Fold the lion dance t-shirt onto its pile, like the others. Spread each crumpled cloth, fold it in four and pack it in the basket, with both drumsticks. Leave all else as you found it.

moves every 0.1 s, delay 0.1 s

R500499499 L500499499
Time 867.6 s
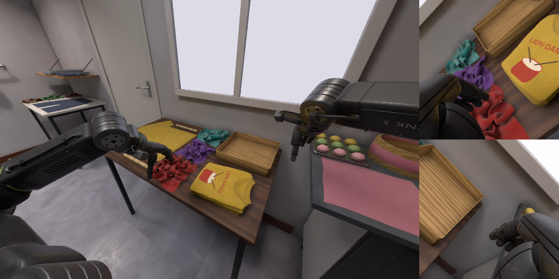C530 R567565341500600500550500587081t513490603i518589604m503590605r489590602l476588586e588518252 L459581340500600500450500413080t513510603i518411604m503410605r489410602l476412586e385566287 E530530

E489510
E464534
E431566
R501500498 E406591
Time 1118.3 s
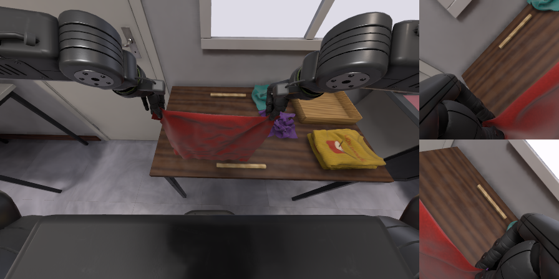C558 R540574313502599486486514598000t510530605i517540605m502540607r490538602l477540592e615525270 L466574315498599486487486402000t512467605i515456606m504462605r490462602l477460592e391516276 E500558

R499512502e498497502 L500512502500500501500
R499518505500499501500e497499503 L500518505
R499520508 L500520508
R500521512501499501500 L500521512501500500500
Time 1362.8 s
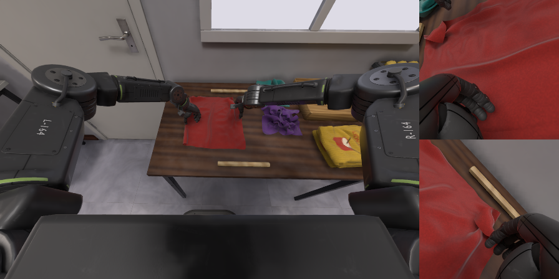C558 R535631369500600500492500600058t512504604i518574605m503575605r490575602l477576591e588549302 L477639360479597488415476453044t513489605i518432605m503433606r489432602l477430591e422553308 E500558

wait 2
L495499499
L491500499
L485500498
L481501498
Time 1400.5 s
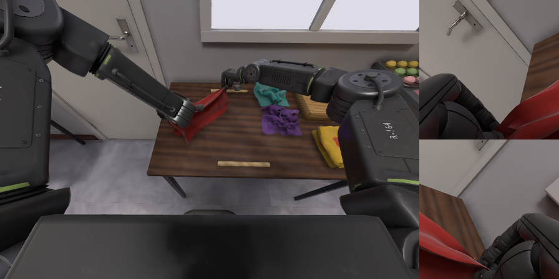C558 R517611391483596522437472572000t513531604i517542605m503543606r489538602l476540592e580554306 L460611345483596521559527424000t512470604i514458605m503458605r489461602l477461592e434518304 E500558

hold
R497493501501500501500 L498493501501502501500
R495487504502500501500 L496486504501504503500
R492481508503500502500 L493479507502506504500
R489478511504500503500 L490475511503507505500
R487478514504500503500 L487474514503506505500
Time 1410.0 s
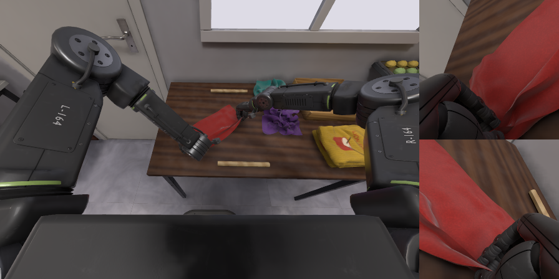C558 R539638364505600494434508575010t513528604i517550607m503551606r488551604l474551594e591553300 L482639318505600494554493416007t513472604i517453606m503451606r487448604l474448594e441539311 E500558

R503500495497500497500t500484500 L502500495497500497500t500516500i501483499m501485499r502491498e485510500
R502500495497500497500i500507499r502505498l502506499 L502500495497500497500i501492499m500495499r501493498l502494499e487507500
R502500495497500497500t500498500 L502500495497500497500r501495499
R502499495497500497500r500502500 L503499495497500498500m500499500
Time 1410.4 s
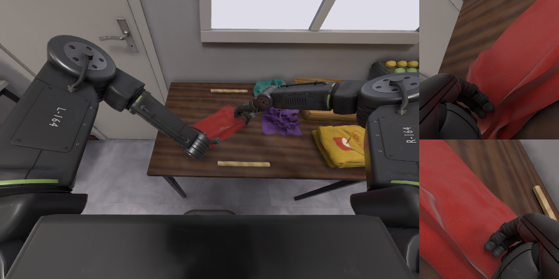C558 R540639362508599491435512575050t513508604i517570605m503571605r490570602l476572592e591553300 L483639317508599491553488416049t513492604i518431605m503430605r489431602l476428592e437543311 E500558

R503499495497500498500 L503500495496500497500
R503499495497500498500 L503500495496500497500
R503499495496500498500 L503500495496500497500
R503499495496500497500 L502500495497500497500
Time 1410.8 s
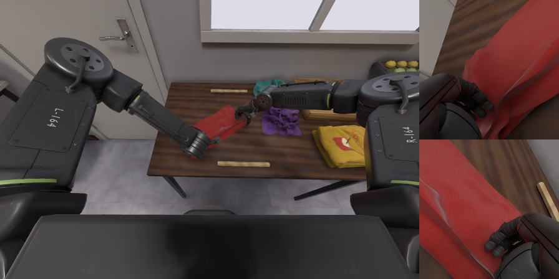C558 R541639361510599488435516574051t513508604i518571605m503571605r489571602l477573592e591552300 L484639316511599487553483417050t513492604i518430605m503429605r489429602l477427592e435543311 E500558

R502499496497500497500 L502500495497500498500
L502500496498500498500
hold
R500499498
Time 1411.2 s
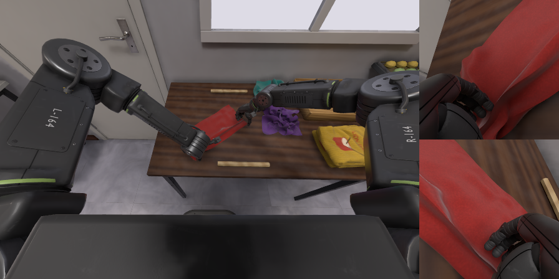C558 R542639360513598484435520574051t513508604i518571605m503571605r489571602l477573592e591552300 L485639314513598484553480417050t513492604i518430605m503429605r489429602l477427592e434544311 E500558

hold
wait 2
R500492498501501501500t500495500i500505500m500505500r500505500l500505499 L498490499501501502500t500505500i500495500m500495500r500495500l500497499
R500485498502501502500 L498480500503502504500
R499477498503502503500l500503499 L498473500504503505500t500504500l500497499
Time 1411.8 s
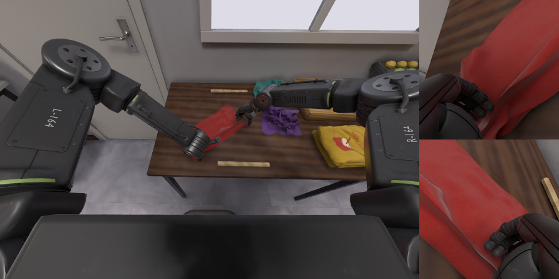C558 R542639360513598484436520574052t513507604i518572605m503572605r489572602l477574592e591552300 L485639314513598484552479417052t513493604i518428605m503428605r489428602l477426592e434543311 E500558

R499475497504503503500l500501500 L498473501504504505500
R499478497504505503500e511491492 L498478502504505504500
R498483496504506502500e510496493 L499483504504507503500e502484497
R497487495503507502500e510500493 L500488505503509502500
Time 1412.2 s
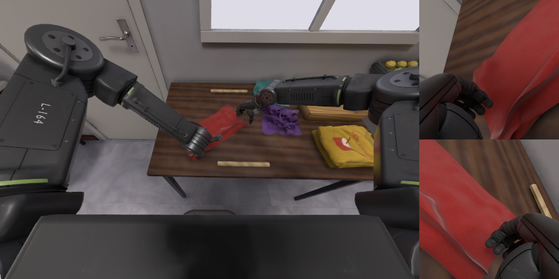C558 R542633360510599487437516576060t513503604i518575605m503576605r489576602l477577591e594548298 L484632315508599487551485415060t513497604i518425605m503425605r489424602l477424591e434538310 E500558

R497489494503508502500e509501494 L500489507503511502500
R497491493503510502500e506500496 L500491509503513502500
R495492492503511502500e507502495 L500491511503515501500
R493492492503513502500e508504494 L500492513503517501500
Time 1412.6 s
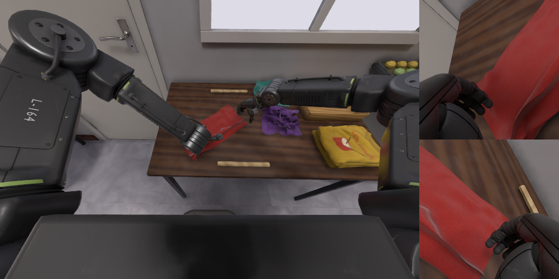C558 R541629359507599490442512581060t513503604i518575605m503576605r489576602l477577591e597547296 L484628317505599490543489410060t513497604i518425605m503425605r489424602l477424591e435534309 E500558

R492493491503514502500 L500492516503519501500
R492494489502516501500 L499493518503522501500
R491494488502517501500 L499494519502524500500e480497494
R489495488502518501500 L499494520502525500500e471506494
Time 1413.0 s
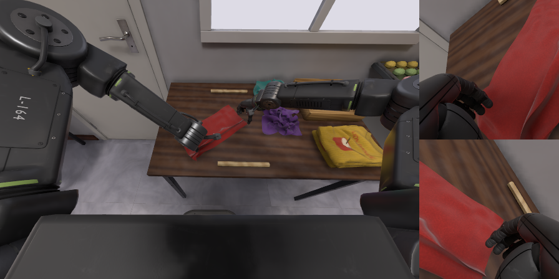C558 R539627356504600492455508589060t513503604i518575605m503576605r489576602l477577591e599549294 L484626322501600492523492403060t513497604i518425605m503425605r489424602l477424591e432531308 E500558

R489495488503519501500 L500495521502526500500e464515494
R488495488503519500500 L500496522502526500500e462522494
R487496488503519500500 L499497523502527499500e462524492
R487497488502519500500 L499498523502526499500e467523492
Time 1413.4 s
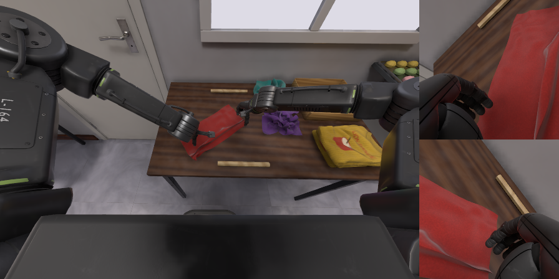C558 R536625353502600494473506596060t513503604i518575605m503576605r489576602l477577591e600550294 L485624328499600494497494400060t513497604i518425605m503425605r489424602l477424591e423533306 E500558

R487498489502519501500 L499498523502526499500e472520492
R487499489501519500500 L500499523502525499500e478517493
R487500490501518500500 L501500523502524499500e485512495
R486501490501518500500e481501513 L503501523502523499500e491510497
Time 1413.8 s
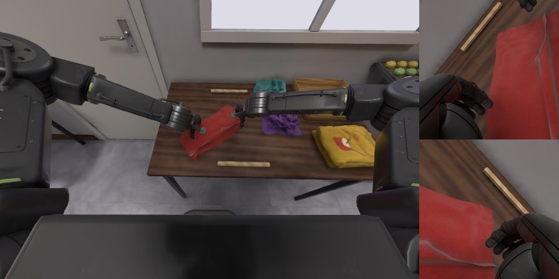C558 R533625350500600496493504600060t513503604i518575605m503576605r489576602l477577591e597551296 L485624336498600496470496405060t513497604i518425605m503424605r489424602l477424591e414539304 E500558

R486501491502517500500e480500513 L504502523502523499500e495510499
R486502492502517500500e478501514 L506503523501523499500e500506501
R485503492502516499500e477503513 L507504523501522499500e505505503
R485504492501516499500e474501514 L509504523501522499500e509506505
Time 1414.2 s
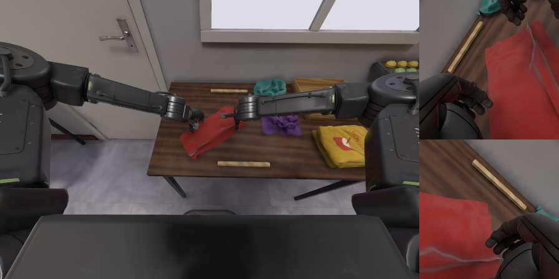C558 R529625348500600497509503600060t513503604i518575605m503576605r489576602l477577591e592552300 L486624342498600497450497414060t513497604i518425605m503424605r489424602l477424591e412541304 E500558

R484505492501516499500e471497515 L510505522501521498500e511507506
R484505493501516500500e469492515 L510505522501520498500e513509507
R484506493501515500500e467491514 L510506522502520498500e513512507
R485506493501514500500e468492513 L511506522502519499500e512517506
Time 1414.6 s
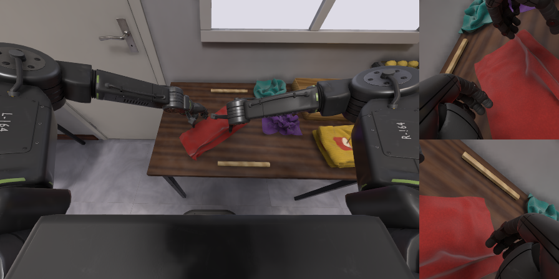C558 R524626346500600499526501596060t513503604i518575605m503576605r489576602l477577591e584551304 L488626349498600498431497427060t513497604i518425605m503424605r489424602l477424591e415543305 E500558

R486506494500513499500e469495511 L511507521502518499500
R486506494500513499500e471499510 L511507520501517499500
R487505495500512500500e472499508 L510507518501516499500
R487506495501511500500e474500507 L510507517501515500500
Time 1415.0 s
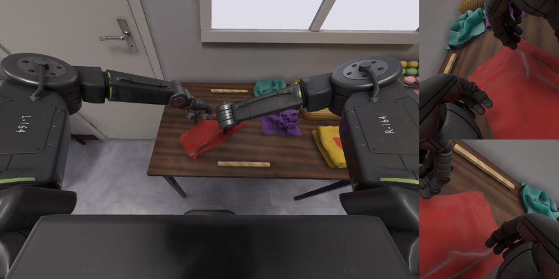C558 R519629344500600499542501591060t513503604i518575605m503576605r489576602l477577591e575549308 L492629357499600499417499444060t513497604i518425605m503424605r489424602l477424591e419548307 E500558

R488506495501510500500e475498506 L509507515501514499500
R489505496500509500500e477499505 L509506514501513500500
R491504497500508500500e480499504 L508506511500511499500
R494503497500506500500e484500503 L506504507500508500500
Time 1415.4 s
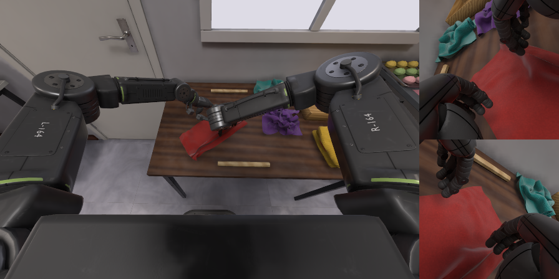C558 R515631343500600500552500585060t513503604i518575605m503576605r489576602l477577591e567549310 L495630362500600500410499457060t513497604i518425605m503424605r489424602l477424591e422557308 E500558

R497501498
hold
hold
hold
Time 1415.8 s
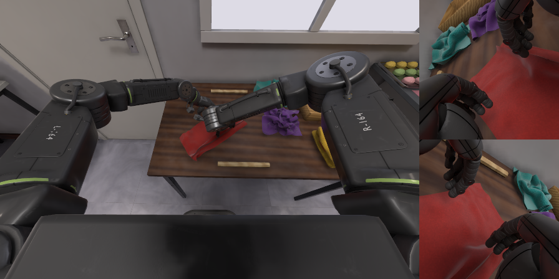C558 R514632342500600500556500583060t513503604i518575605m503576605r489576602l477577591e564549310 L496632364500600499407499463060t513497604i518425605m503424605r489424602l477424591e425561308 E500558

hold
R500503499e496500500 L500503500
R501507499e493501501 L501507500501500499500
R501512499e493501501 L503512500
R502514499500499499500e492500501 L504514500501501499500
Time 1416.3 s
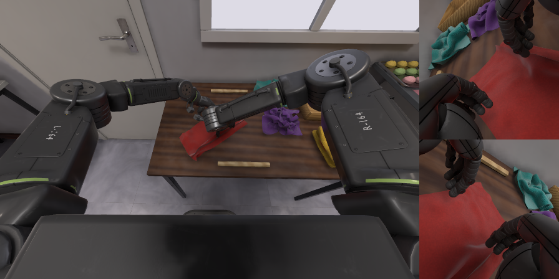C558 R514632342500600500556500583060t513503604i518575605m503576605r489576602l477577591e563547310 L496632364500600500407500463060t513497604i518425605m503424605r489424602l477424591e425561309 E500558

R502517498e491505502 L505518500
R502517499 L504518500
R502516499 L504516500
R502515498501499500500 L503514500501501500500
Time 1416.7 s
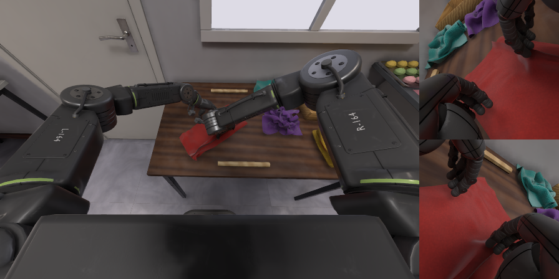C558 R514636342501600500556500583060t513503604i518575605m503576605r489576602l477577591e561549311 L498637365501600500407501464060t513497604i518425605m503424605r489424602l477424591e428565308 E500558

L503509500
R500505499
L501501499500500500500
L500500498
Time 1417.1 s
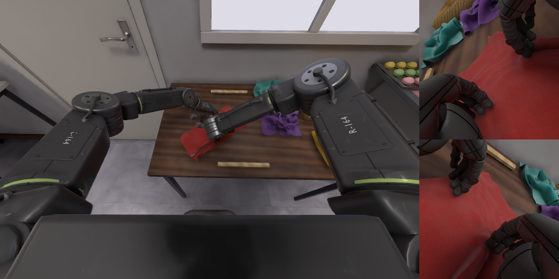C558 R515642342501600500555499583060t513503604i518575605m503576605r489576602l477577591e560552311 L499642365501600501406501465060t513497604i518425605m503424605r489424602l477424591e430569308 E500558

hold
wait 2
R501500499 L500500499
R501501499 L500502499
R501502499 L500503499
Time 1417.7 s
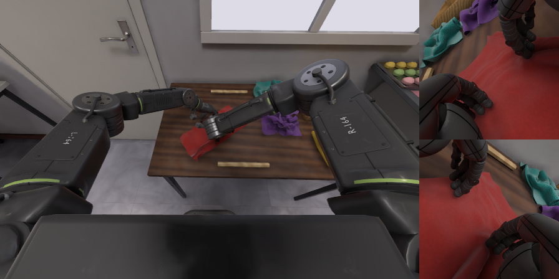C558 R515643342501600501555499584060t513503604i518575605m503576605r489576602l477577591e560553311 L499643365501600500406501465060t513497604i518425605m503424605r489424602l477424591e430569308 E500558

R500503499 L500504499
R500503499 L500504499
R500503499
R500503500
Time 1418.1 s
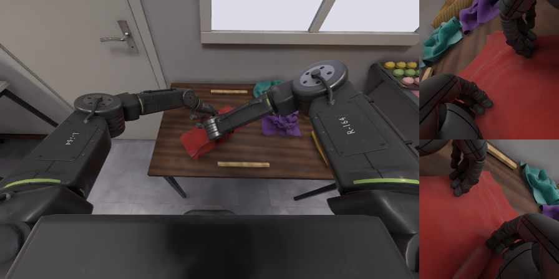C558 R515643342501600501555499584061t513503604i518576605m503576605r489576602l477577591e560553311 L499643366501600501406501465060t513498604i518425605m503425605r489424602l477424591e430570308 E500558

R500503500m500499500 Lt500499500
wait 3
Rt500503500i500497500m500497500r500498500l500497501 Lt500495500i500504500m500503500r500503500l500504501
Rt500509500i500491500m500491500r500492500l500492501 L500503499t500490500i500509500m500508500r500509500l500511501
Rt500513500i500487500m500488500r500488500l500488501 Lt500486500i500513500m500512500r500513500l500514501
